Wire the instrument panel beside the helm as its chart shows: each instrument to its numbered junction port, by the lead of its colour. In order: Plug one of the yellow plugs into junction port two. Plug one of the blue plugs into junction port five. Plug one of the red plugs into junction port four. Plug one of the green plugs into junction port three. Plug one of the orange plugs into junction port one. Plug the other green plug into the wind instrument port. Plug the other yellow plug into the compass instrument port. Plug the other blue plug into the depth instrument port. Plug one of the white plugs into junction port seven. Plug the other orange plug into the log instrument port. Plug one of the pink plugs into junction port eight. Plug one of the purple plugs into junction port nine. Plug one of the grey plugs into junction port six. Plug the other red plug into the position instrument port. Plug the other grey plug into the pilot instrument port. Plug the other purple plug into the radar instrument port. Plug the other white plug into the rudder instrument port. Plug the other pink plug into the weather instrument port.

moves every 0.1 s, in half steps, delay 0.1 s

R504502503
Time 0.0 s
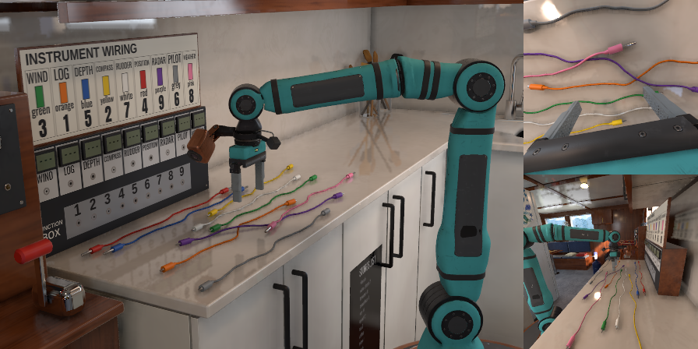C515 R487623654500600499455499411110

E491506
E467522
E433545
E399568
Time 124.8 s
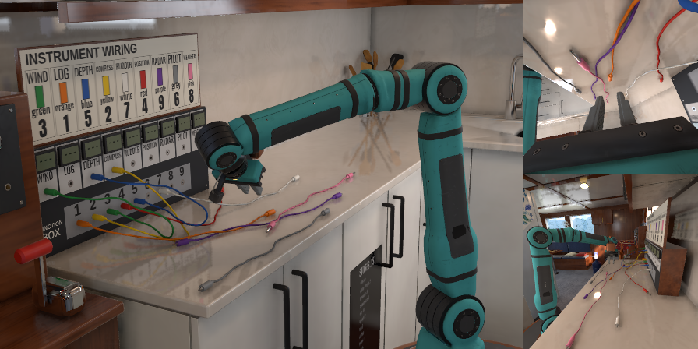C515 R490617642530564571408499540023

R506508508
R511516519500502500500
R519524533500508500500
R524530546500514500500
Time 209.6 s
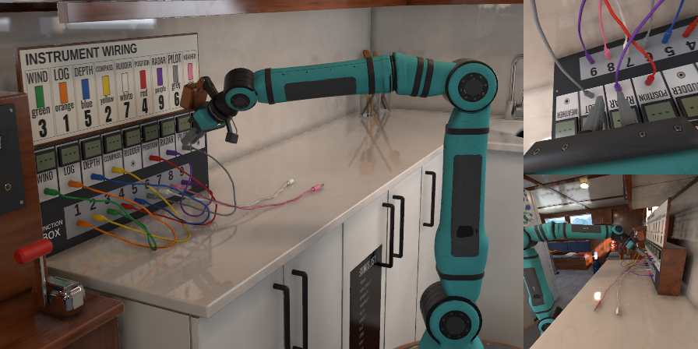C515 R448594688437564544442500418023

R565504530500548500500
R563508529501548499500
R562510530501548499500
R561512529501548498500
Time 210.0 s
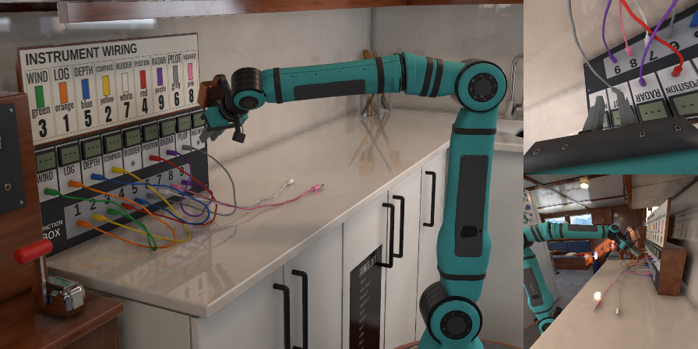C515 R459594693451564559422500437023

R560514530500550500500
R560518529501550498500
R560520528501550498500
R560524527501548498500
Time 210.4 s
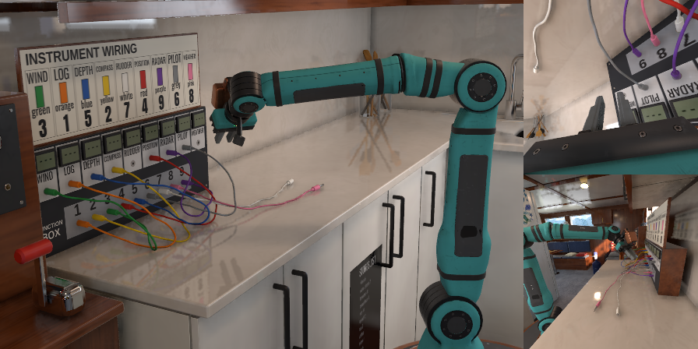C515 R470596698470564571408499462023

R559526526500548500500
R558528525500548500500
R556530526500548498500
R558532526500548498500
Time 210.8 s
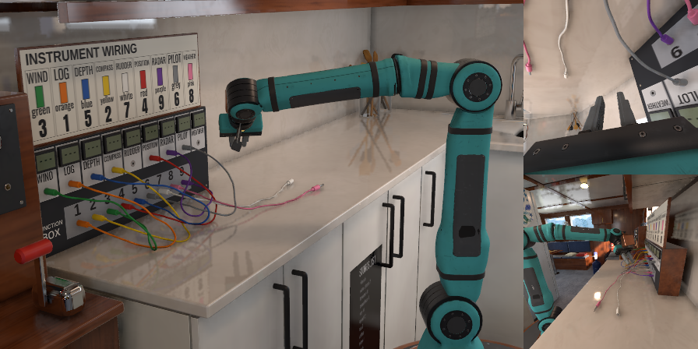C515 R480601703492564576401499490023

R557534526500548498500
R557534524500550498500
R557534524500548498500
R557536524500546500500
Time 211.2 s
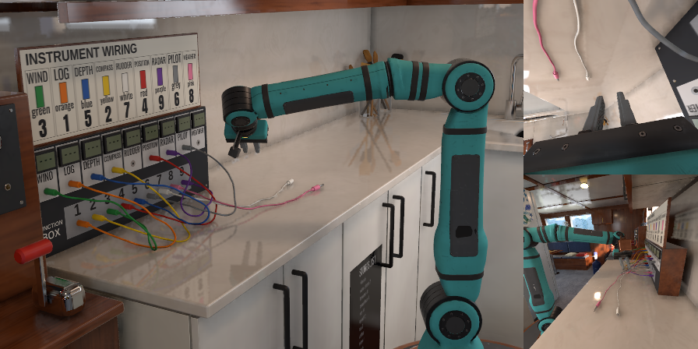C515 R489606708514564576402500518023

R559538526500538500500
R560536526500532500500
R550532523499520498500
R541524517
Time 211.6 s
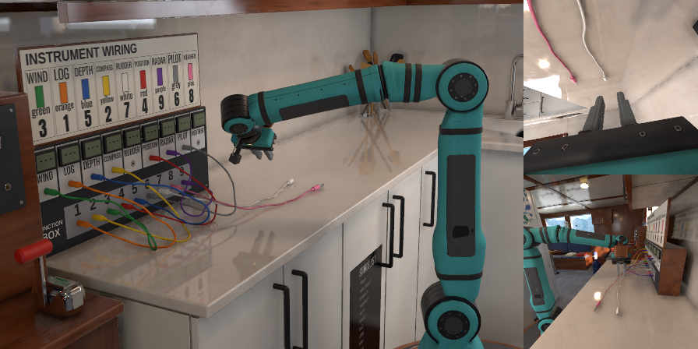C515 R499612713531564570409499541023

R524514508500504500500
R513506503
hold
hold
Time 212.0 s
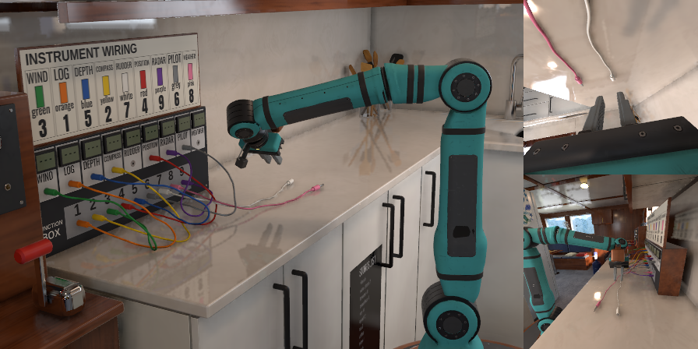C515 R504616715535564568411500546023

R506506508
R513514520
R519524537500498500500
R524532551500496500500
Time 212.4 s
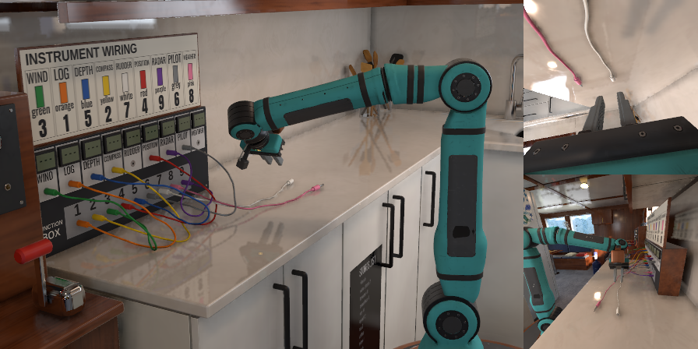C515 R505617718535564568411500546023

R532540567500494500500
R537548578500492500500
R539554579500492500500
R536556576500492500500
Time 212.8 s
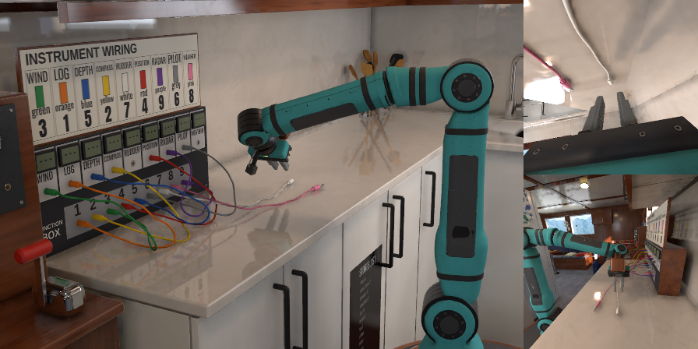C515 R510625730533564569410500543023

R530556559500494500500
R522554543
R512546523
R507534512500498500500
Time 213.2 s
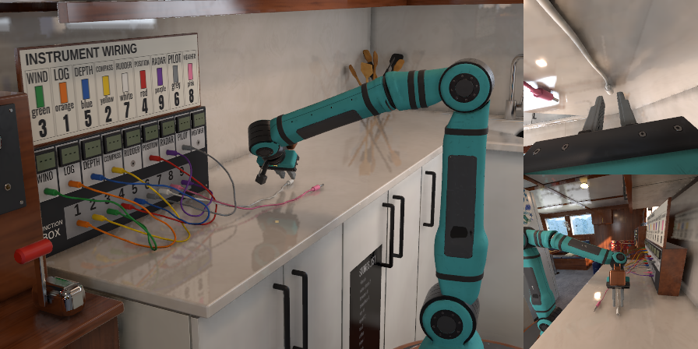C515 R515634740531564570408501540023

R506518504
hold
hold
R501500497500500500477
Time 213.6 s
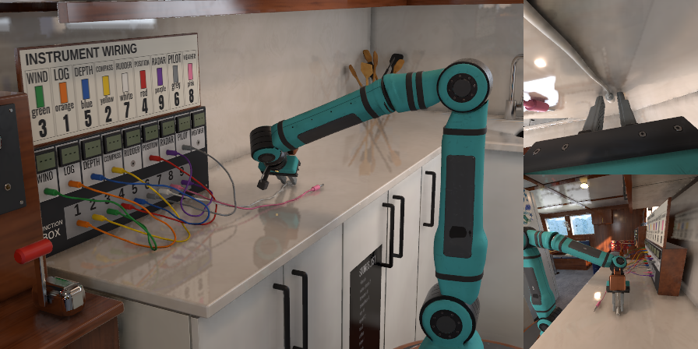C515 R516638741531564570408501539023

hold
hold
hold
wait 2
R500484496
